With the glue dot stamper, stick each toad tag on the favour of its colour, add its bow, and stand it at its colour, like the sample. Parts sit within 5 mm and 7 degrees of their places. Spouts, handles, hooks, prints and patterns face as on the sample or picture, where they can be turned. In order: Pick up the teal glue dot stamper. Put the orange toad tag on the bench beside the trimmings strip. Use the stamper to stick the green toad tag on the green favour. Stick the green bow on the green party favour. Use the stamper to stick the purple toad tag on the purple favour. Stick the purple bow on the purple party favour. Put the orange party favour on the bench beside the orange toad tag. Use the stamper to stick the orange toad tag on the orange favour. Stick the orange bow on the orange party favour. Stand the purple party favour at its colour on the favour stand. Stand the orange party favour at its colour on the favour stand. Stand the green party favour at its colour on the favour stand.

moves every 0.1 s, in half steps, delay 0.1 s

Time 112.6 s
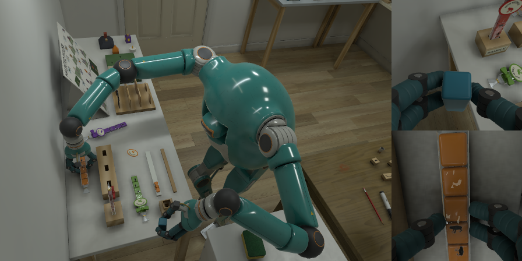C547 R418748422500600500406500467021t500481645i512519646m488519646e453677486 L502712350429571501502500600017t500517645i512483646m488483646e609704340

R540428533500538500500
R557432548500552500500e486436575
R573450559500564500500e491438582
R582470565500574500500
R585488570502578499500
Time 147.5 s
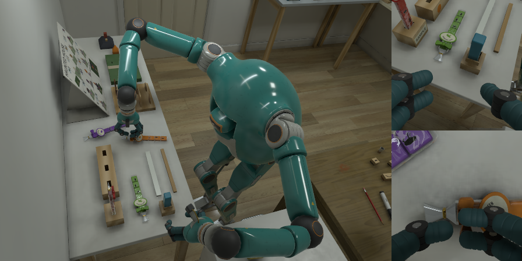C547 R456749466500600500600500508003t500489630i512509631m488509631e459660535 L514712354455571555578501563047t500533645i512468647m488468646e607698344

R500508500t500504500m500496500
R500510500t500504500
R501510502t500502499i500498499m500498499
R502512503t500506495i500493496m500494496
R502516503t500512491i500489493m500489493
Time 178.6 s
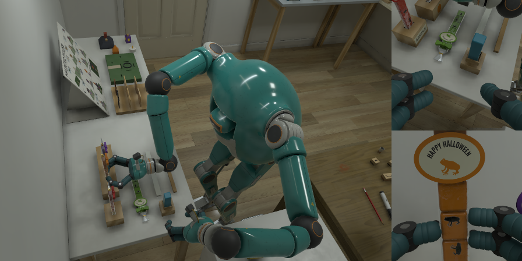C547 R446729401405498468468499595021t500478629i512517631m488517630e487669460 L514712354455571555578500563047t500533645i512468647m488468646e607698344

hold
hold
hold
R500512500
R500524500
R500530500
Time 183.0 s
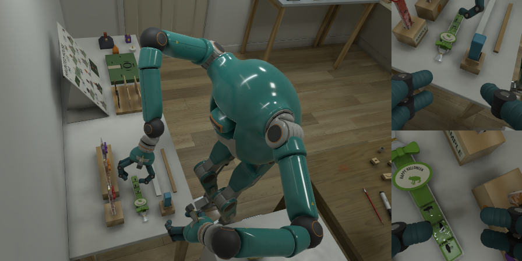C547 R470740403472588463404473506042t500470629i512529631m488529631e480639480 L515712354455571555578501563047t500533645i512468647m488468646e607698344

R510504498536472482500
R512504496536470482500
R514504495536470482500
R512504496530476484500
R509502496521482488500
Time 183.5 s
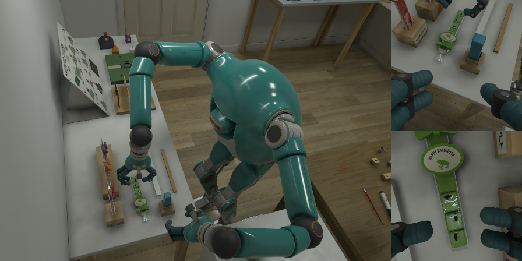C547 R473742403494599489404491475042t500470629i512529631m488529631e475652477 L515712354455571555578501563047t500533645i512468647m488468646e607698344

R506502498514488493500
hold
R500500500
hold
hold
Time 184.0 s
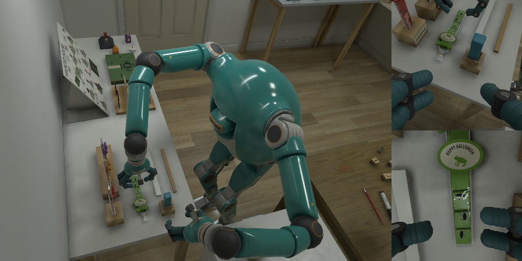C547 R475742403500600500406501466042t500470629i512529631m488529631e477657473 L515712354455571555578501563047t500533645i512468647m488468646e607698344

hold
hold
R497500499
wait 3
R502514499t500499500i500501500m500501500
R502530499500498500500
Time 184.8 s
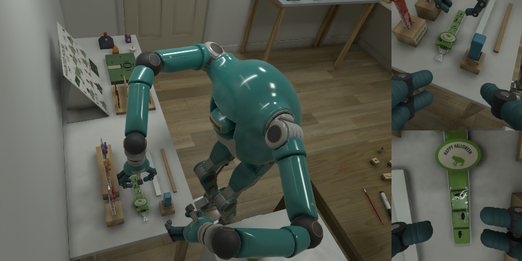C547 R474742403500600500406500466042t500470629i512529631m488529631e477657473 L515712354455571555578501563047t500533645i512468647m488468646e607699344

R503544498
R503550498500498500500
R503544498
R502534499500498500500
R502524499
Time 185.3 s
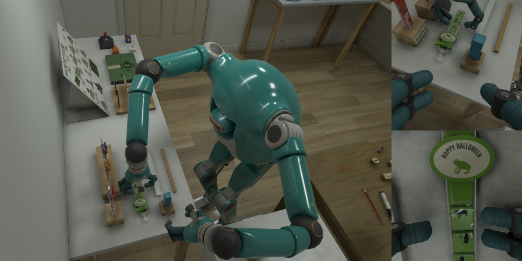C547 R475753402500600501406500465043t500469629i512529631m488530631e477664470 L514712354455571555578500563047t500533645i512468647m488468646e607699344

R500518500
Ri500501500
hold
hold
R501504502t500506500i500496501m500496501
R501502502 L500500500
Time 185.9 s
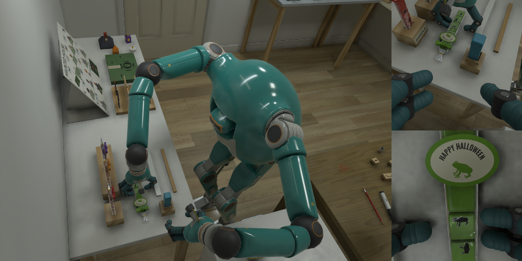C547 R475756402500600500407500464043t500469629i512529630m488529630e477666470 L515712354455571555578501563047t500533645i512468647m488468646e607698344

hold
R501502502t500503500i500496500m500495500
Ri500495500m500495500
Rt500502500m500495500
Rt500502500i500496500m500495500
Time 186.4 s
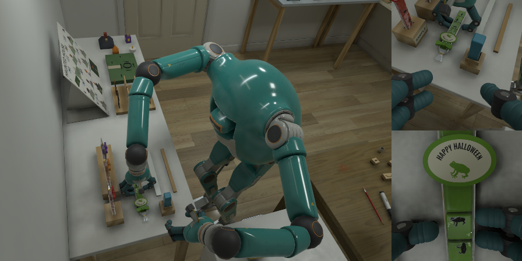C547 R475756402500600500407500464030t500476629i512523630m488523630e477666470 L515712354455571555578501563047t500533645i512468647m488468646e607699344

Rt500503500i500496500m500496500
Rt500503500i500496500m500496500
Rt500504500i500496501m500496501
Rt500499500i500501501m500499501
R500500500t500501499i500499500m500499500
R500490500t500504497i500497498m500497498
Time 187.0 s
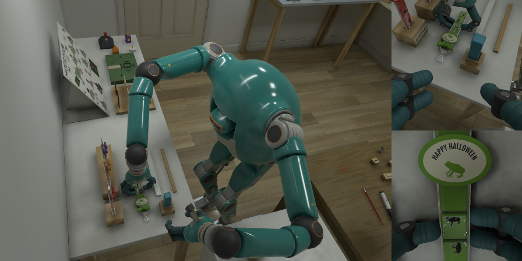C547 R475756402500600500407500464024t500477630i512519631m488518631e477666470 L515712354455571555578501563047t500533645i512468647m488468646e607698344

R498478501498502501500t500507497i500496498m500496498
R496464508491508504500e493454522
R495458518482514510500t500506498i500494498m500495498
R491460528473522514500
R492472537465528517500m500494498
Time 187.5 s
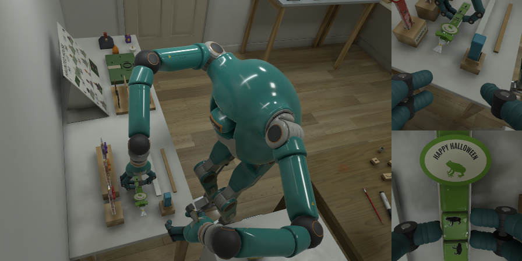C547 R474748404495599491404492471021t500479629i512518630m488517630e476657474 L515712354455571555578501563047t500533645i512468647m488468646e607698344

R490476538463528516500t500506498
R492478537464528515500e512430538
R492480537467528516500e501454540
R493480536467528516500e478488552
R488478535465530517500e462516558
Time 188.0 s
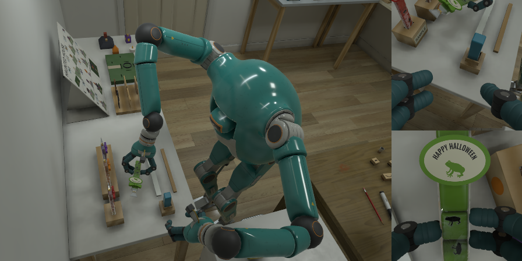C547 R471741414474590464404473502021t500479629i512518630m488517630e475638487 L515712354455571555578500563047t500533645i512468647m488468646e607698344

R484478533463530516500e462528553
R480476531461530517500
R478474528459530518500
R473476528459532518500
R469476526460532520500
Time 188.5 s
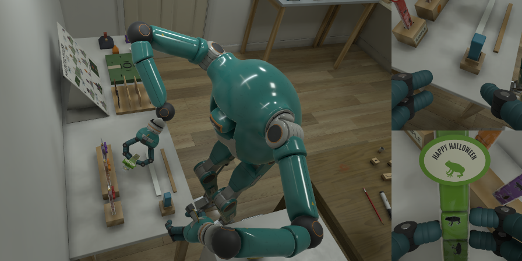C547 R466735423449568447414466539021t500479629i512518630m488517630e466645501 L515712354455571555578501563047t500533645i512468647m488468646e607698344

R464478525462530519500
R461478525462530519500e493528493
R460480523464530518500e528474439 Le500500500
R458480520465528517500e554448409
R453474516464528518500e546470422
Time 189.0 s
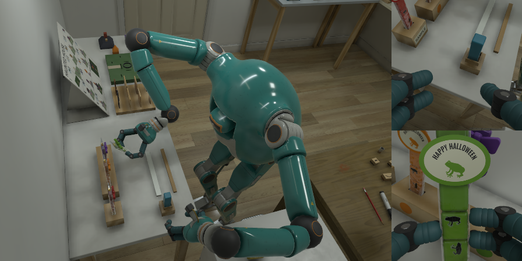C547 R455728430425538446435473571021t500479629i512518630m488517630e464651499 L514711354455571555578501563047t500533645i512468647m488468646e607699344

R450480520464530518500e521508449
R449478521464530518500e501532473
R450480520464530518500e490542490
R458480517467528516500e490544492
R469486512476522512500
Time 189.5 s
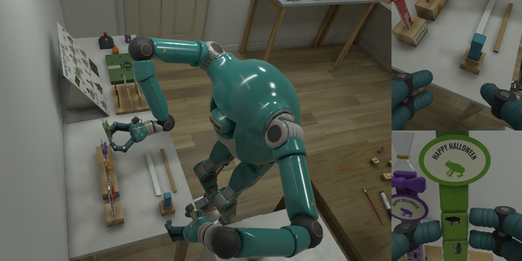C547 R442722435409508461460493591021t500479629i512518630m488517630e469652487 L514712354455571555577500563047t500533645i512468647m488468646e607698344

R478490508484514509500
R491496504
hold
hold
hold
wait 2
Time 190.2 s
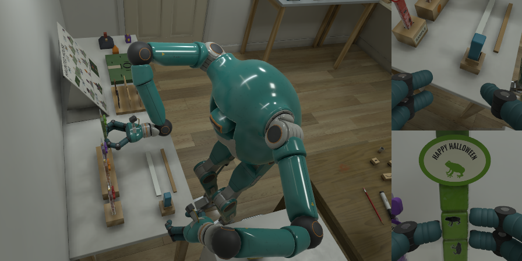C547 R438720437405500468468500595021t500479629i512518630m488517630e468657487 L515712354455571555578501563047t500533645i512468647m488468646e607699344

hold
R492516498501500502500
R482530498502500503500e505522482
R479538498504500502500e507524478
R482534498504500502500e506520481
R491528501e506520484
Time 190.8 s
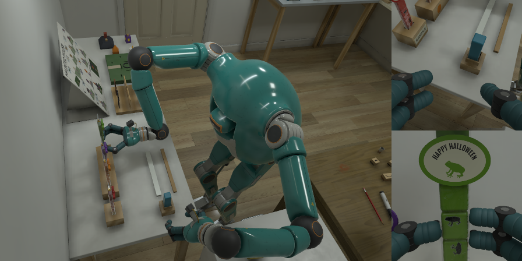C547 R435726436405499468468497595021t500479629i512518630m488517630e468660484 L515712354455571555578501563047t500533645i512468647m488468646e607698344

R498518501
R500510500
hold
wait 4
R500498500
hold
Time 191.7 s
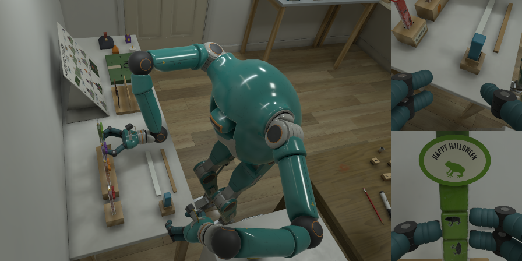C547 R434730436405499468468497595021t500479629i512518630m488517630e469664482 L515712354455571555578501563047t500533645i512468647m488468646e607698344

hold
hold
R498512501
R499524503
R501528502e504524488
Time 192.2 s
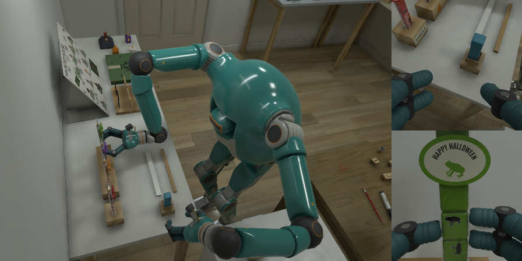C547 R434731436405499468468497595021t500479629i512518630m488517630e469664482 L515712354455571555578501563047t500533645i512468647m488468646e607698344

R502526499e507520485
R502522499t500506498i500494497
R500516500
R500510500
hold
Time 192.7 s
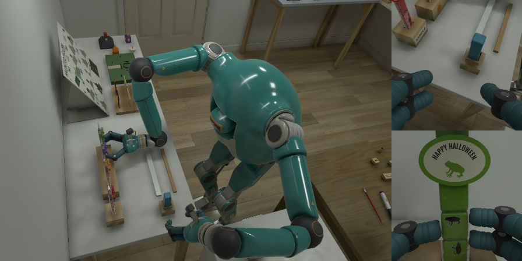C547 R434737436405499468468497595021t500479629i512518630m488517630e469669479 L515712354455571555578501563047t500533645i512468647m488468646e607698344

hold
Rt500503499i500497499m500497499
R500500500t500500499i500499500m500499500
Rt500498500i500502500m500501500
Rt500497500i500503500m500503500
Rt500496500i500504500m500504500
Rt500493500i500508500m500510500
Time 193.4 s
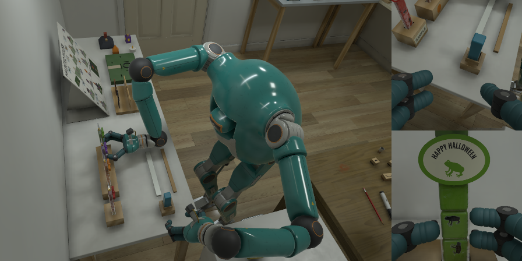C547 R434737436405499468468497595026t500476630i512520630m488519631e469669479 L515712354455571555578500563047t500533645i512468647m488468646e607698344

Ri500508500m500510500
R501500502i500507500
R513500505
R531500510m500501500
R550498516e512502482
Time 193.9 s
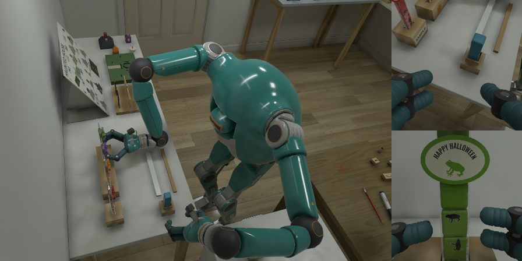C547 R436737437405499468468497595042t500470629i512529631m488529631e469670479 L515712354455571555578501563047t500533645i512468647m488468646e607698344

R562492520501500497500e523486470
R566464522506496484500e518440490
R566432525510494469500
R561416526512494460500
R555416520512492458500
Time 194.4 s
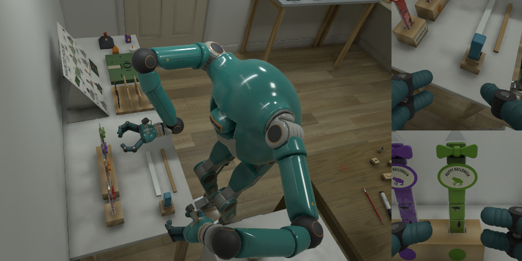C547 R453728443408516465464498593042t500469630i512529631m488529631e473658478 L515712354455571555578501563047t500533645i512468647m488468646e607698344

R542434515511492466500e500402588
R528456509507496478500
R512478504502498489500
hold
R500500500
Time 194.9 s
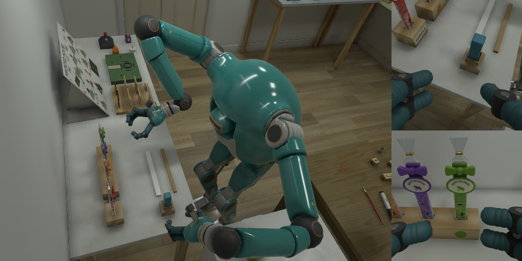C547 R461715446415538463460500592042t500469630i512529631m488529631e473635496 L515712354455571555578501563047t500533645i512468647m488468646e607698344

hold
hold
hold
hold
hold
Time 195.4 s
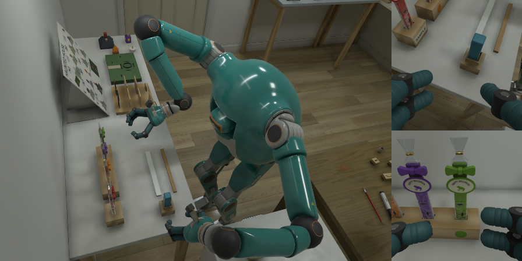C547 R461715446415538463460500592042t500469630i512529631m488529631e473635496 L515712354455571555578501563047t500533645i512468647m488468646e607698344

hold
hold
hold
hold
hold
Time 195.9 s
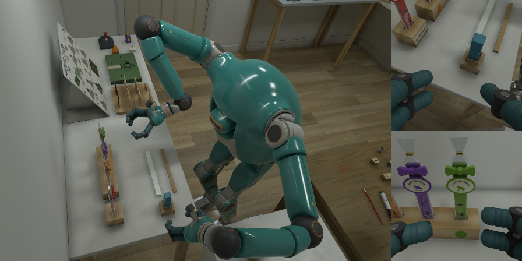C547 R461715446415538463460500592042t500469630i512529631m488529631e473635496 L515712354455571555578501563047t500533645i512468647m488468646e607698344

done
